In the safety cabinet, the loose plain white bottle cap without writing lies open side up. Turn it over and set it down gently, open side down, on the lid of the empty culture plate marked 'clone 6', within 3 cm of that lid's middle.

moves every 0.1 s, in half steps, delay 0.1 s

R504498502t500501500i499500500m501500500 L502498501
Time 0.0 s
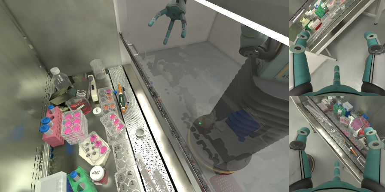C549 R525567400462561430426525562142t500418647i571541647m429541647e572506382 L641611291414550503502498600142t500582647i571459647m429459647e754609270

R503500499504500502500t500509500i492496500m508496500
R503504497507498503500t500512500i490494500m510494500
R505514493517494505500t500511500i491494500m509494500
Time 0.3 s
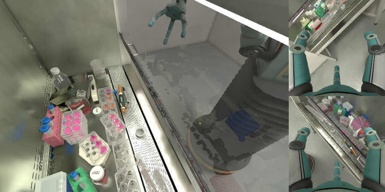C549 R525568400462561431426525562142t500421647i568540647m432540647e572506382 L641611291414550503502498600142t500582647i571459647m429459647e754609270

R507526490527492508500t500508499i491495499m509495499
R509540484541488512500t500506500i491495500m509495500
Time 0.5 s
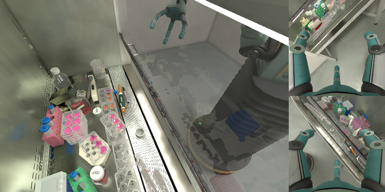C549 R525569400462563432425522562124t500430647i561535647m439535647e572507379 L641611291414550503502498600142t500582647i571459647m429459647e754609270

R510552478552484516500t500505500i491495500m509495500
R510564472562478519500t500506500i490494500m510494500
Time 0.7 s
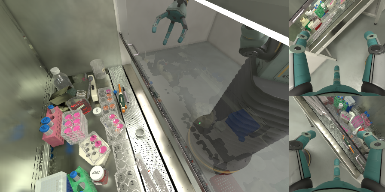C549 R525573398462571441422510562111t500435647i554531647m446531647e571511369 L641611291414550503502498600142t500582647i571459647m429459647e754609270

R509574469571472518500t500507500i490494500m510494500
R507580468575468518500t500508500i490494500m510494500
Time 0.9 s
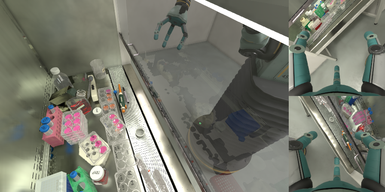C549 R526578397462577449419498558102t500438647i550529647m450529647e571514363 L641611291414550503502498600142t500582647i571459647m429459647e754609270

R506584467577464519500t500508500i496498500m504498500e516628350
R502586466575462518500t500508500i496498500m504498500
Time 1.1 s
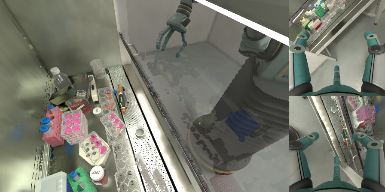C549 R526585394461585464414482548090t500443647i544525647m456525647e571523351 L641611291414550503502498600142t500582647i571459647m429459647e754609270

R499586467574460515500t500508500i497498500m503498500
R495586467573458513500t500504500i499499500m501499500
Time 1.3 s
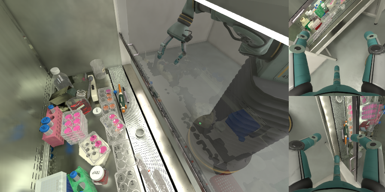C549 R526592391460589479411467533083t500448647i542524647m458524647e572534338 L641611291414550503502498600142t500582647i571459647m429459647e754608270

R493586466571454512500t500508499i486491497m514491497
R489588467569450511500t500504500i499499500m501499500
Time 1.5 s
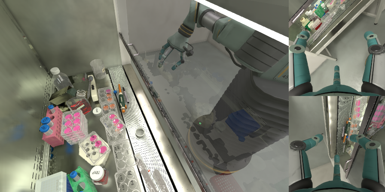C549 R526600389458590494410459513078t500452647i540523647m460523647e575549328 L641611291414550503502498600142t500582647i571459647m429459647e754608270

R486588468568448510500t500512498i487492497m513492497e573692438 Le500502500
R485586469563444510500t500499500i505503501m495503501
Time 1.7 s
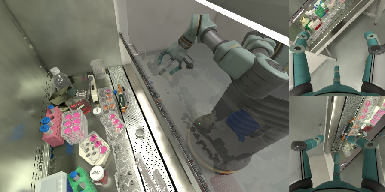C549 R525608386455589507411455491065t500456646i533519646m467519646e580565320 L642611291414550503502498600142t500582647i571459647m429459647e754608270

R483584469561442510500
R482578470560438509500t500495501
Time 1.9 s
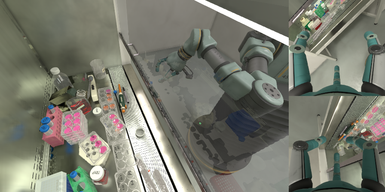C549 R523615383450585517416457468058t500460646i531517645m469517645e586581316 L642611291414550503502498600142t500582647i571459647m429459647e754609270

R481574470557436510500
R481566470553434508500
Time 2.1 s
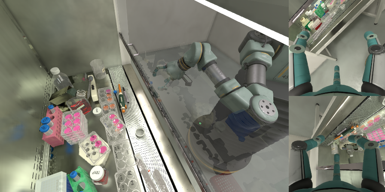C549 R521622381445580522424463446071t500456646i537521647m463521647e593596315 L642611291414550503502498600142t500582647i571459647m429459647e754609270

R481558470551432509500
R480550467551432509500
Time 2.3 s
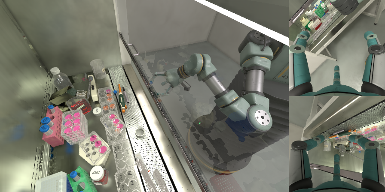C549 R519628378438575524438472427072t500455647i538522647m462522647e599609317 L642611291414550503502498600142t500582647i571459647m429459647e754609270

R480542465551430509500
R479534462551430507500
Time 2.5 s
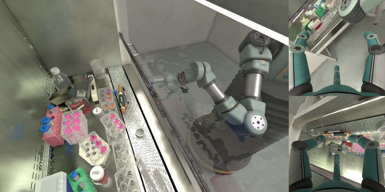C549 R517633375432570522455483413072t500455647i538522647m462522647e604620320 L642611291414550503502498600142t500582647i571459647m429459647e754609270

R481528459551430507500e536582551
R480522456551432507500e531574553
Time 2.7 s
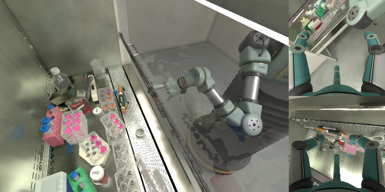C549 R515636371425564516479500402072t500455647i538522647m462522647e610633327 L642611291414550503502498600142t500582647i571459647m429459647e754609270

R482520453552432510500e528570556
R484516451552434510500
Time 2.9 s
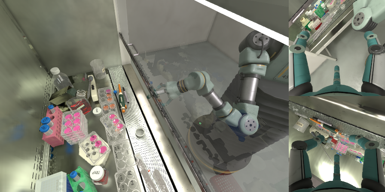C549 R513638368422562512494512401072t500455647i538522647m462522647e611636329 L642611291414550503502498600142t500582647i571459647m429459647e754609270

R487516450554434511500
R490514449556436512500
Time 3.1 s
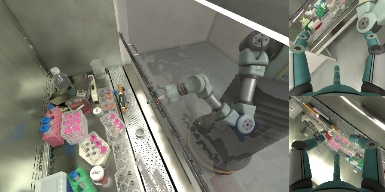C549 R512640363419558505513527405072t500455647i538522647m462522647e613642334 L642611291414550503502498600142t500582647i571459647m429459647e754609270

R490514448558436512500
R492514444558438512500
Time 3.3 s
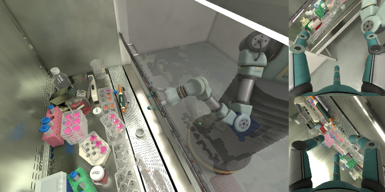C549 R511641358416555499530543415072t500455647i538522647m462522647e614647339 L642611291414550503502498600142t500582647i571459647m429459647e754609270

R492514444560438513500
R495512443560440513500
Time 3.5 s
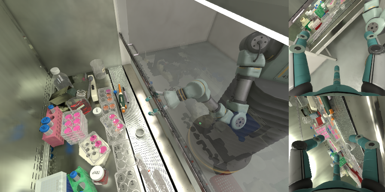C549 R510642353415553493542558431072t500455647i538522647m462522647e615652345 L642611291414550503502498600142t500582647i571459647m429459647e754609270

R495512443560440513500
R495510443558442512500e477526553
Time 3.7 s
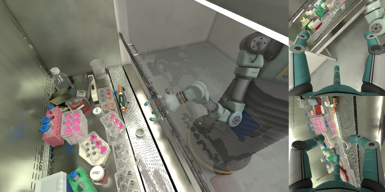C549 R509644347415551486552574457072t500455647i538522647m462522647e614657354 L642611291414550503502498600142t500582647i571459647m429459647e754609270

R495510447556446512500
R496508455548454510500
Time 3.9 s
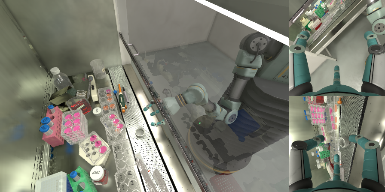C549 R508645343416551481554580474072t500455647i538522647m462522647e613658356 L642611291414550503502498600142t500582647i571459647m429459647e754609270

R496506463540462509500
R499504473530470507500
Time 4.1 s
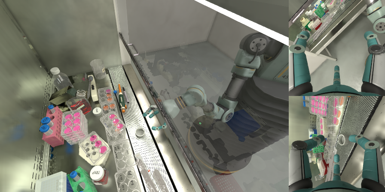C549 R508646337418552477554584499072t500455647i538522647m462522647e609660362 L642611291414550503502498600142t500582647i571459647m429459647e754609270

R499502482522478505500
hold
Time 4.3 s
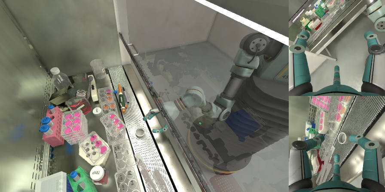C549 R508646335419553474552585512072t500455647i538522647m462522647e607660364 L642611291414550503502498600142t500582647i571459647m429459647e754609270

R499498497
R500496500502498501500
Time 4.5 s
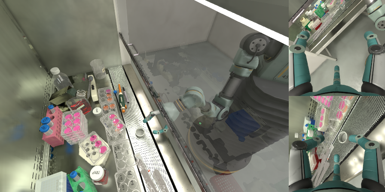C549 R508647334419553473551585516072t500455647i538522647m462522647e607661365 L642611291414550503502498600142t500582647i571459647m429459647e754609270

hold
hold
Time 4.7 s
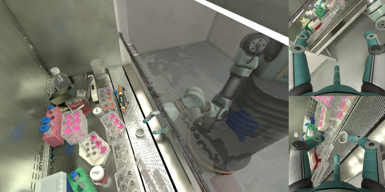C549 R508647334420553473550585517072t500455647i538522647m462522647e606661365 L642611291414550503502498600142t500582647i571459647m429459647e754609270

R501498503
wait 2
R501496503
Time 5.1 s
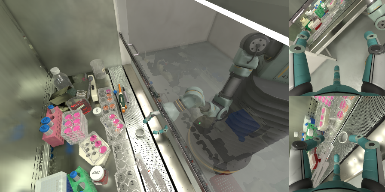C549 R508647334420553473550585517072t500455647i538522647m462522647e606661365 L642611291414550503502498600142t500582647i571459647m429459647e754609270

hold
hold
R501496503
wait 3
R496504500499500502500
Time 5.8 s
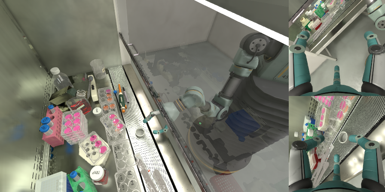C549 R508646334420553473550585517072t500455647i538522647m462522647e606661365 L642611291414550503502498600142t500582647i571459647m429459647e754609270

R489510500498500505500
R477524498494500513500e508510526
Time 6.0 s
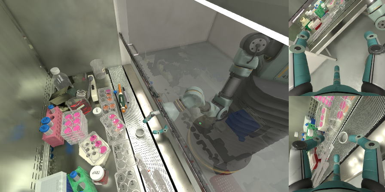C549 R507647334419552473550585517072t500455647i538522647m462522647e606661365 L642611291414550503502498600142t500582647i571459647m429459647e754609270

R467534496492500518500e507516543
R459546495491500520500e508516545
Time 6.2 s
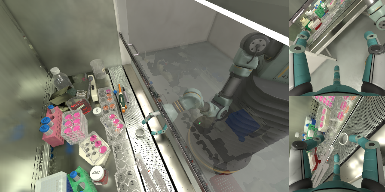C549 R505649333417549472546587516072t500455647i538522647m462522647e607661366 L642611291414550503502498600142t500582647i571459647m429459647e754609270

R456548491491500520500e508512532
R459542493492500518500
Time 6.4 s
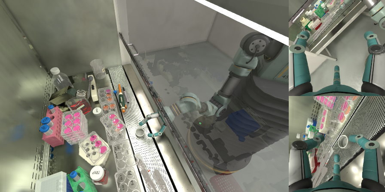C549 R501653333415543471541590514072t500455647i538522647m462522647e608663371 L642611291414550503502498600142t500582647i571459647m429459647e754609270

R467532494496500514500
R478520495
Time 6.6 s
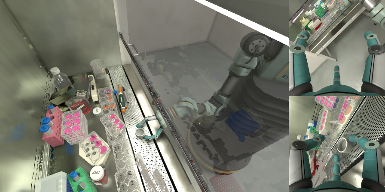C549 R498657332412538470536592512072t500455647i538522647m462522647e608664373 L642611291414550503502498600142t500582647i571459647m429459647e754609270

R487510499498500504500
R494502499
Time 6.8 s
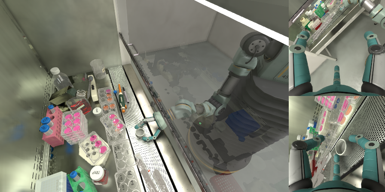C549 R496659331412536470535593512072t500455647i538522647m462522647e608664373 L642611291414550503502498600142t500582647i571459647m429459647e754609270

hold
hold
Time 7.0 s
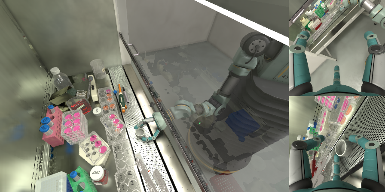C549 R495659331412536470534593511072t500455647i538522647m462522647e608664373 L642611291414550503502498600142t500582647i571459647m429459647e754609270

hold
R500500500t500508500i492496500m508496500
R500502500502500501500t500512500i490495500m510494500
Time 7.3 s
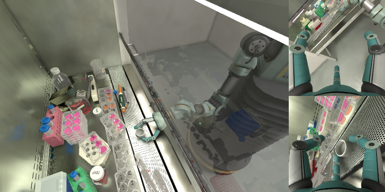C549 R495659331412536470534593511069t500457647i537521647m463521647e608664373 L642611291414550503502498600142t500582647i571459647m429459647e754609270

R500504500t500504499i495498499m505498499
Rt500515496i481489494m519489494
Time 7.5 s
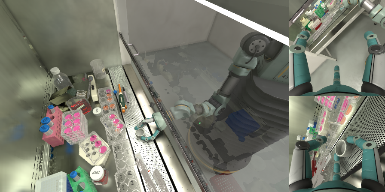C549 R495659331411536470534593511056t500464647i531518647m469518647e608664373 L642611291414550503502498600142t500582647i571459647m429459647e754609270

R502500501t500503499i497498499m504498499
Rt500514496i482490493m518490493
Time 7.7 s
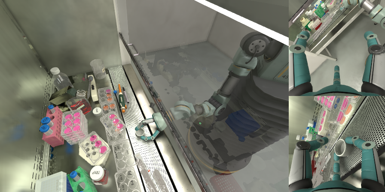C549 R495660331411536470534593512048t500470645i529514646m471514646e608664373 L642611291414550503502498600142t500582647i571459647m429459647e754609270

Rt500520492i468485484m532485484
Rt500521491i466484482m533484482
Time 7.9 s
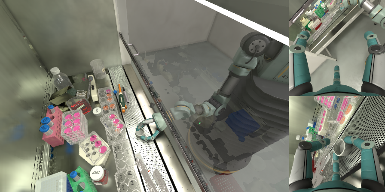C549 R495660331411536470534593512042t500476643i529512645m471511645e608664373 L642611291414550503502498600142t500582647i571459647m429459647e754609270

R502492501503500499500t500488505i501505502m499505502
R502488501506500501500i501510503m498511503
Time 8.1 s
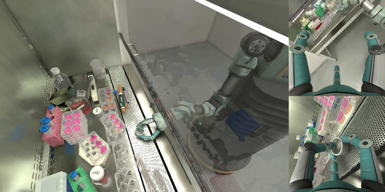C549 R495660331411536470534593512029t500489637i528505644m472504644e608664373 L642611291414550503502498600142t500582647i571459647m429459647e754609270

R505480498515498500500i501512503m499513503
R508476497525494498500i499508501m501509501
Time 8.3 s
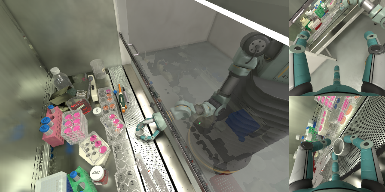C549 R495659331411537471534593514047t500471646i530513647m469513647e608664373 L642611291414550503502498600142t500582647i571459647m429459647e754609270

R516472494539492495500i498507500m503507500
R520474494551488494500t500499500i497505500
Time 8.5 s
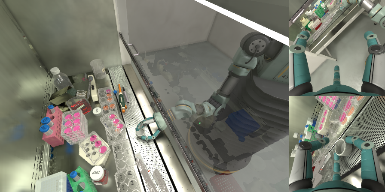C549 R496657330412539473534591522052t500469646i530518647m470518647e607663373 L642611291414550503502498600142t500582647i571459647m429459647e754609270

R526478490561484492500i497502500m503502500
R529482489566480490500i496499499m503500499e462484487
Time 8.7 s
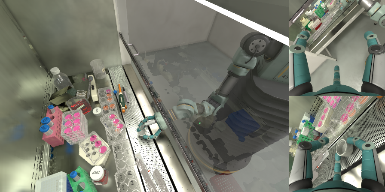C549 R498655330414545476535586537055t500468646i530522648m470521647e604662373 L642611291414550503502498600142t500582647i571459647m429459647e754609270

R531484490568478489500m504498499
R530490491567476486500i495497499m505497499
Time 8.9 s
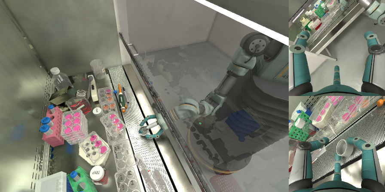C549 R500654329417552481535576555055t500468646i530521648m470522647e600661372 L642611291414550503502498600142t500582647i571459647m429459647e754609270

R529494493567474486500i496496499m505496499
R527498492566472483500i495496499m505496499
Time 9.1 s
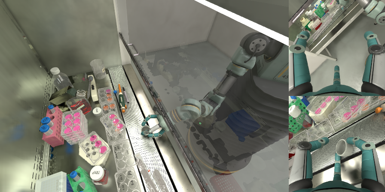C549 R503654328420558486533561572054t500468646i530520647m470520647e597660371 L642611291414550503502498600142t500582647i571459647m429459647e754609270

R526502492565470481500i495496498m505496499
R523504493562468479500
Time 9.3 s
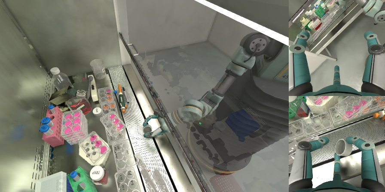C549 R505654327424564492529544585052t500468646i530518647m470518647e593658370 L642611291414550503502498600142t500582647i571459647m429459647e754609270

R524506495561464477500i494497498m506497498
R523508497559462476500
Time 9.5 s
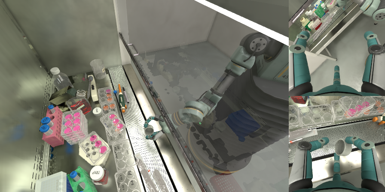C549 R507655327428570498522526594051t500468646i529517647m470517647e590656369 L642611291414550503502498600142t500582647i571459647m429459647e754609270

R523508497558462473500i494498499m507498498
R521512498556462472500
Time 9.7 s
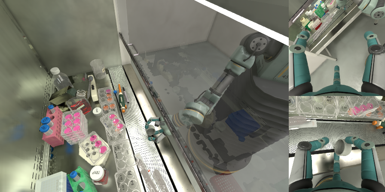C549 R510656326434575503513507599050t500468646i529516647m470516647e587654368 L642611291414550503502498600142t500582647i571459647m429459647e754609270

R516512498550464472500
R513514499542466475500i493499499m507499499e493480466
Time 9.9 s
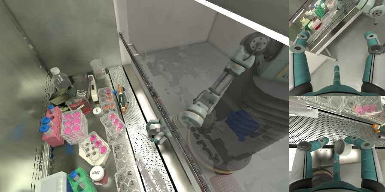C549 R511657326440579509502490600050t500468646i529516647m471516647e584652366 L642611291414550503502498600142t500582647i571459647m429459647e754609270

R508510501530474481500e505486463
R506510501522482486500m508499498e515492465
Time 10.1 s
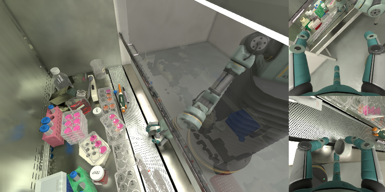C549 R512659326445582513491479597050t500468646i529516647m471516647e582650364 L641611291414550503502498600142t500582647i571459647m429459647e754609270

Ri492499498m508499498
hold
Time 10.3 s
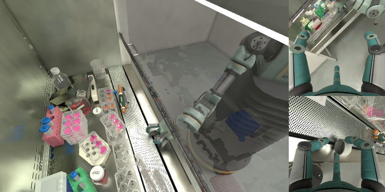C549 R513660326447584515485473595050t500468646i529516647m471516647e583649361 L642611291414550503502498600142t500582647i571459647m429459647e754609270

Rm508499498
hold
